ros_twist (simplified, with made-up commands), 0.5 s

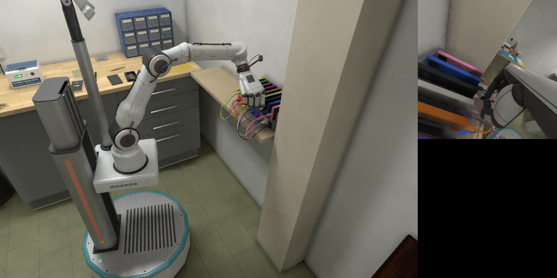R 708 67 992, 13 -3 -99, 15 -99 5, 0, tips 24 53 154, 26 77 157, 10 64 89, -14 61 80, -31 59 72. Base. Camera 271 -1059 1728, 13 78 -61, 98 -18 -1

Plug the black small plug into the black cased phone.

twist: {linear: {x: 0.018, y: 0.007, z: -0.007}, angular: {x: 0.08, y: -0.19, z: 0.00}}
gripper: {position: 0.000}
thumb: {thumb_x: 0.000, thumb_y: 0.000, thumb_z: 0.000}
index: {index_x: 0.000, index_y: 0.000, index_z: 0.000}
middle: {middle_x: 0.000, middle_y: 0.000, middle_z: 0.000}
ring: {ring_x: 0.000, ring_y: 0.000, ring_z: 0.000}
little: {little_x: 0.000, little_y: 0.000, little_z: 0.000}
cmd_vel: {linear: {x: 0.000, y: 0.000}, angular: {z: 0.000}}
